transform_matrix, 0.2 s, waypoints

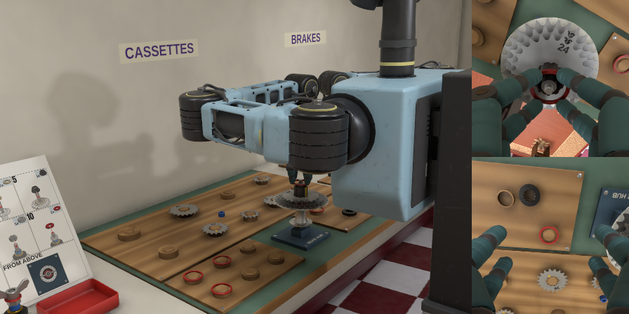R 340 -240 151, 0 0 -100, -9 100 0, 84, tips 19 -50 131, 19 50 131, -19 49 131, -19 -50 132. L 341 -90 158, 0 1 -100, 43 -90 -1, 13, tips 20 13 131, 19 -16 131, -19 -16 131, -19 14 131. Base. Camera -318 859 530, 65 -71 -27, -74 -67 -4
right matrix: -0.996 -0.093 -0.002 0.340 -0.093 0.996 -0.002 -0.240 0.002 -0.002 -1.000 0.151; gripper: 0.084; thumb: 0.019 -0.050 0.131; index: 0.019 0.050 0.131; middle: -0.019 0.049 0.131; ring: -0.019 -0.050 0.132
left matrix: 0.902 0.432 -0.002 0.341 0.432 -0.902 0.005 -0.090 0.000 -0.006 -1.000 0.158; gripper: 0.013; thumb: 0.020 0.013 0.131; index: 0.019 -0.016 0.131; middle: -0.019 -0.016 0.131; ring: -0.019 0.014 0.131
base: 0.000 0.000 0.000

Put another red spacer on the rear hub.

right matrix: -0.996 -0.093 0.000 0.341 -0.093 0.996 -0.002 -0.240 0.001 -0.002 -1.000 0.152; middle: -0.019 0.050 0.131
left matrix: 0.901 0.433 0.000 0.342 0.433 -0.901 -0.005 -0.090 -0.002 0.005 -1.000 0.153; gripper: 0.000; thumb: 0.019 0.008 0.129; index: 0.019 -0.007 0.128; middle: -0.019 -0.006 0.127; ring: -0.019 0.004 0.127
